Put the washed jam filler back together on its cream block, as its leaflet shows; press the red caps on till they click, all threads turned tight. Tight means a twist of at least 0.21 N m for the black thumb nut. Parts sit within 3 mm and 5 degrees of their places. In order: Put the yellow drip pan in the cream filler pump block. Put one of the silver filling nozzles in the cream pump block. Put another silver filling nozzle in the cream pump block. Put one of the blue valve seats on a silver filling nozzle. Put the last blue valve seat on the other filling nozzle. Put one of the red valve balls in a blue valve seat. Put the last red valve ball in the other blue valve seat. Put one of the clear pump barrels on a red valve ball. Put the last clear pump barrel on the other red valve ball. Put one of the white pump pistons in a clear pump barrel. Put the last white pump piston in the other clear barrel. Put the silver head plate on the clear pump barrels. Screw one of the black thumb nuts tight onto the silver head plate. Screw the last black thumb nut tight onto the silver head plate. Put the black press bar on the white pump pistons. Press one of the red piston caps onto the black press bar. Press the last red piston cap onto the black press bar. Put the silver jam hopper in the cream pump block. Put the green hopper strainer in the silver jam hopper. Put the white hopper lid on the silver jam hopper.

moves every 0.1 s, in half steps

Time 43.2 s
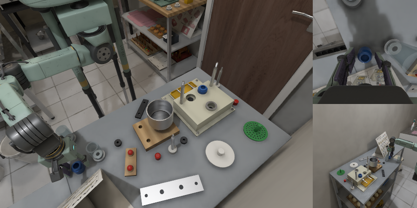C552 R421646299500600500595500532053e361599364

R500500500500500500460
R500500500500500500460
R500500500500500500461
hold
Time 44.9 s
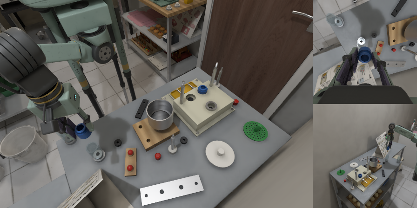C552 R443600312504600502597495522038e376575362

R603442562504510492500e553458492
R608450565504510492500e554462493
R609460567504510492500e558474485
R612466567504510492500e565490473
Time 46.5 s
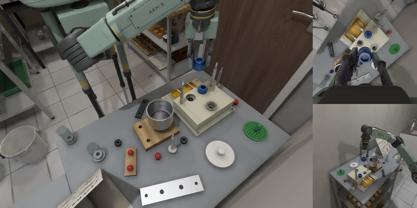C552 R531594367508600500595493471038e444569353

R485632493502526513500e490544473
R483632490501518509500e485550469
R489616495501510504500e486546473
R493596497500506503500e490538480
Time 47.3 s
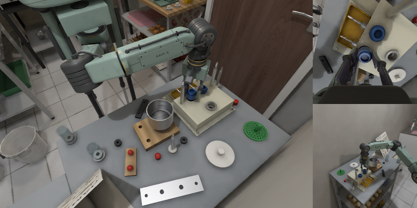C552 R528628366500600500590500456038e441581346

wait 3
R500500500
R498504501
R498506501
R500508500
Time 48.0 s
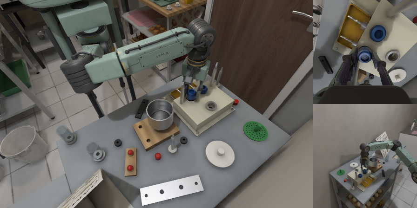C552 R528629366500600500590500456038e441582345

R500510500
R500512500
R500512500
R500510500
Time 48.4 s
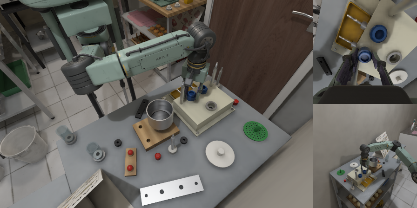C552 R528632366500600500590500456038e441583345

R500510500
R500510500
R500508500
R500504500
hold
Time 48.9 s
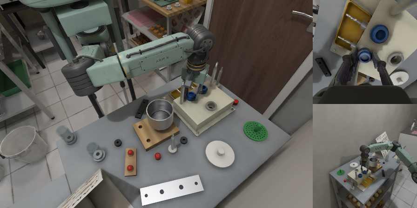C552 R528633366500600500590500456038e441584345

hold
R500502500498500501512
R500500500
hold
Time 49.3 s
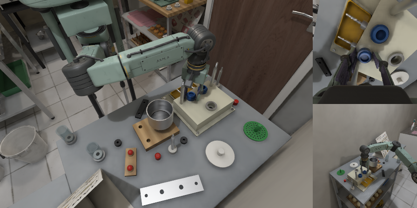C552 R528633366500600499590500456046e441584345

hold
hold
hold
R500478500
R495454503e497476510
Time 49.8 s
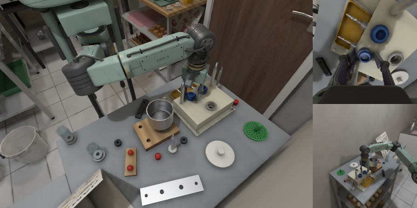C552 R528632366500600499590500456050e441583345

R476440522e483466510
R450440540503500500484e461466508
R419442538e434470503
R398446519e411480500
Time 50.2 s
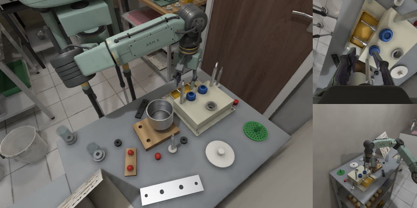C552 R518619372500600500590500456045e433576347

R394454482e400494498
R396460447e396506498
R406470420e403518498
R417478404501500502500e418524499
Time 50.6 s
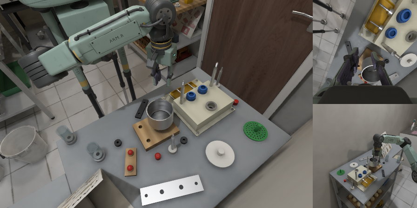C552 R497610363501600500590499456034e412577346

R424486394e430528501
R430492388e436520507
R435504389e440502516
R436514386e447502516
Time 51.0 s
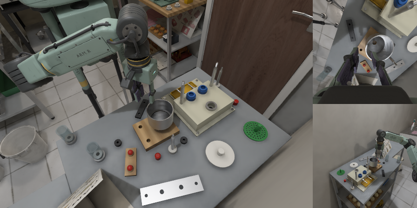C552 R483609341501600501590500456034e398581348

R440528385e456520507
R446542391e466518504
R453566403e469512508
R462586419e471530501
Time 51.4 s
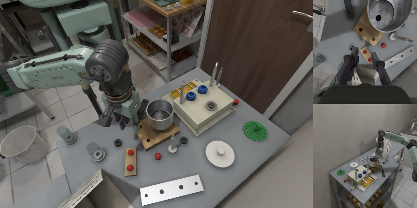C552 R471617319500600501590500456034e391584349

R476594446e478544494
R488588469e483544493
R495556489e486528498
R499518498
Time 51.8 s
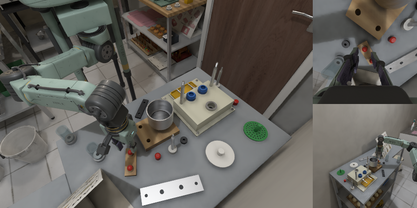C552 R467634311500600501590500456034e387592348

hold
R500500500
hold
hold
hold
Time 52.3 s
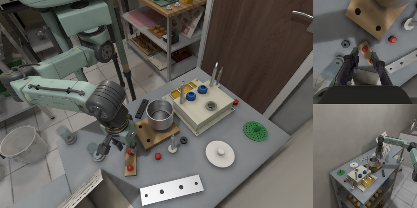C552 R467634311500600500590500456035e387592348

R500528500
R500552500
R500554500
R500538500e494514499
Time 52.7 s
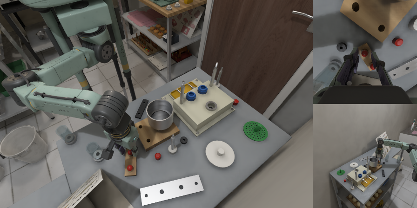C552 R467643311500600500590500456034e386596347

R500520500
hold
hold
R500498500500500500466
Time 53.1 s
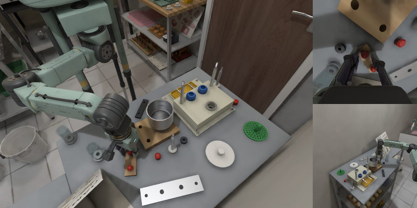C552 R467645311500600500590500456034e386597347

hold
hold
hold
hold
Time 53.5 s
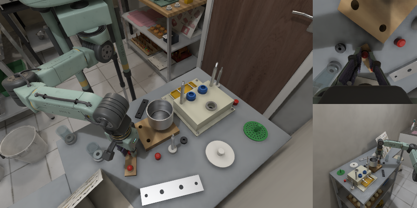C552 R467644311500600500590500456018e386597347

hold
hold
hold
R504472499500502500500
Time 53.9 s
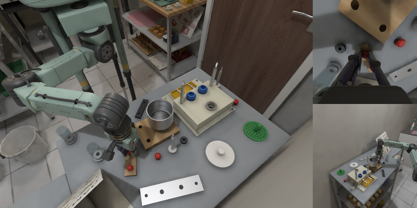C552 R467644311500600500590500455018e386597347

R514442500500506500500
R539416499502512503500e551450493
R564408501503516505500e578442489
R586412507505518507500e600442488
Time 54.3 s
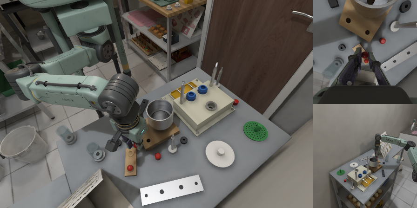C552 R477626311498600502585503447018e396588346

R596422515503518505500e606452490
R602434526503520505500e608460496
R607446536502520503500e607466502
R608460551501522502500e598474506
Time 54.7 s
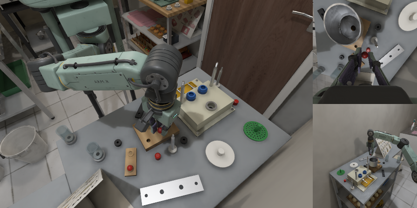C552 R499613317495600506576507436018e419579345

R604472563501524502500e587478512
R594488576500524500500e570484512
R589500586499524498500e558488513
R581512597498524497500e547492511
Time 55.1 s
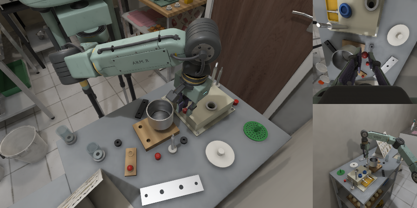C552 R519611334496600506564507423018e435575347

R574520600498524497500e543492511
R567528604498524497500
R561532602496524498500e544516503
R556536605495526496500e547520503
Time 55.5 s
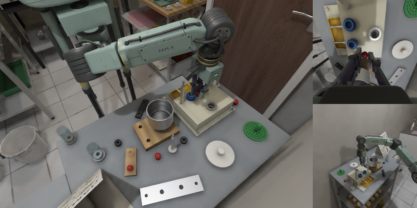C552 R533617356498600503549504413018e445575349

R552538603495526496500
R543538595496526498500e547520508
R532534576496524498500e542524504
R519522543
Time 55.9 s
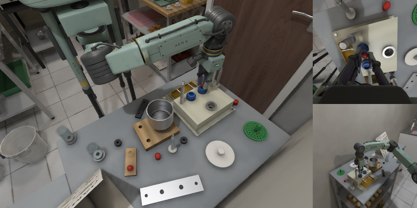C552 R541625374500600500533500406018e455579351

hold
hold
hold
R500500500500502500500
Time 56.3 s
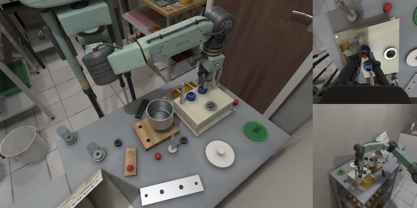C552 R542625374500600500532500405018e456580351

hold
hold
hold
R497512500
R497520500
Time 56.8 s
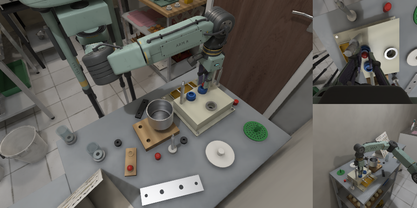C552 R541626374500600500532500405018e456580351

R500516500
R500506500
hold
hold
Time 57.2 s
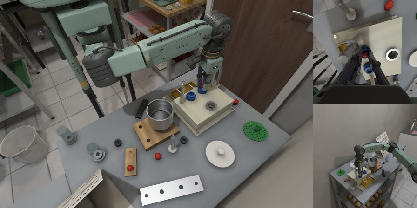C552 R541628374500600500532500405018e455581350

R500500500500502500512
hold
hold
hold
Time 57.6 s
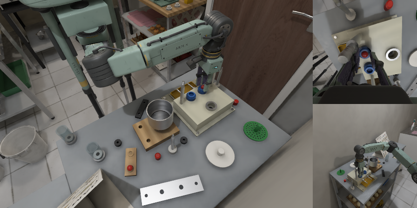C552 R541628374500600500531500405030e455581350

hold
hold
R497478492
R492458479
R479452444e474480499
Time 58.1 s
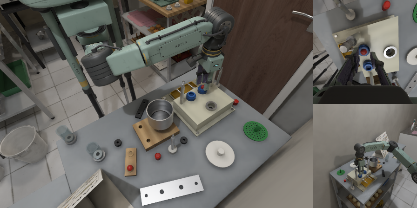C552 R541624373500600500531500405030e455580350

R465456410500498503504e457484491
R452462392e451494486
R447468388e448498486
R444474390e447498488
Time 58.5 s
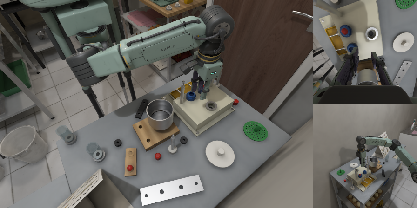C552 R531615351499600500532500405034e445578348

R438478392498500501500e447498488
R430486395e447502488
R425492399e443506489
R419500403e439508490
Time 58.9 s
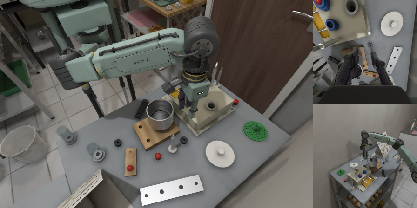C552 R517612329499600500532500405034e433578346

R412506408e434510491
R407514419e427516494
R400522426e425518495
R397532431e417526498
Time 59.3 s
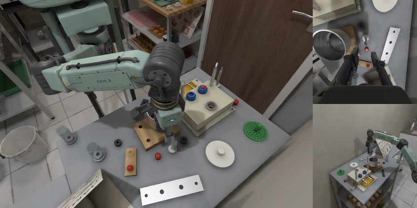C552 R497615311499600500532500405034e418581344

R397538438500500500500e421526500
R398550447e419532504
R404558455500500500500e423536506
R422568467e435540505
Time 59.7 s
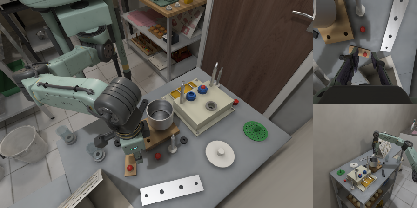C552 R475625300500600500532500405034e401588344

R449566480e454534504
R473544490
R490514497500500500500
hold
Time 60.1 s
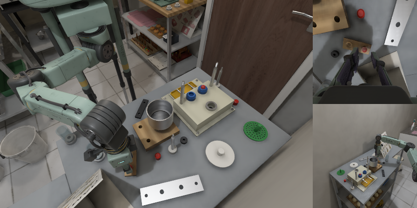C552 R468634297500600500532500405034e394593345

hold
hold
hold
hold
R502526499
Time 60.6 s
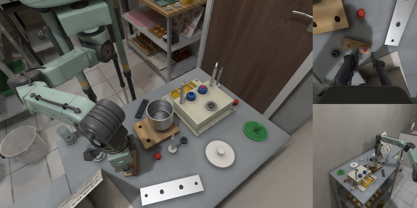C552 R468634297500600500532500405034e394593345

R503552500
R500556500
R500538500
R500518500
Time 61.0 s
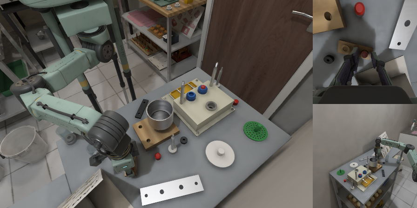C552 R468644297500600500532500405034e393599344

hold
hold
R500500500502500499466
hold
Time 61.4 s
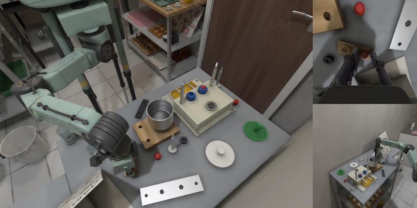C552 R468644297500600500532500405031e393599344

hold
hold
hold
hold
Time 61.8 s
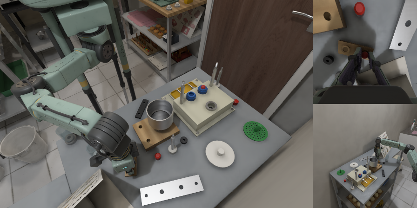C552 R468644297500600500532500405018e393599344

hold
hold
R501470502e507474503
R506440505
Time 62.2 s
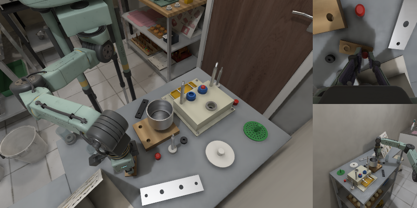C552 R469640297500600500532500405018e393598344

R526414516
R548408530
R570414543e556450499
R582426552e563452499
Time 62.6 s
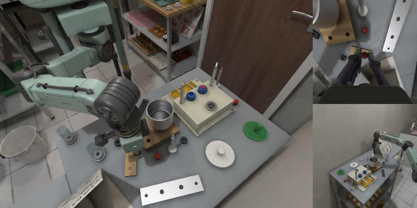C552 R480622304500600500532500405018e401588344

R592440560e569458500
R594454563e569470500
R597466566e570478502
R596472569500500497500e571480503
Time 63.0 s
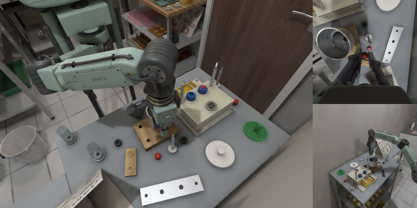C552 R500613318500600500532500405018e417581344

R597478573e573482506
R594482576e575484508
R594488583e573486512
R588496589e571490513
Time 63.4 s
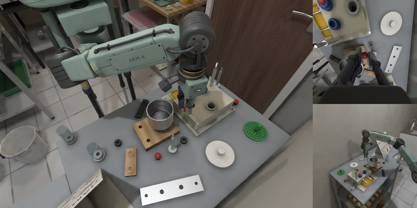C552 R520609334501600500532500405018e433577346

R576508596e561494513
R559518600e547496511
R533534604e525502504
R509550602500498500500e508510497
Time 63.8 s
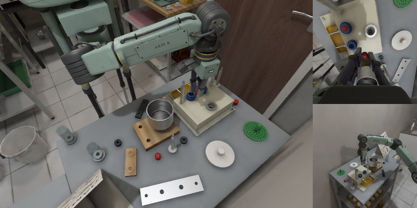C552 R531615356501600500532499405018e443576348

R491564580e493518490
R482564550501500502500e486520488
R485544523
R493514507503500500500
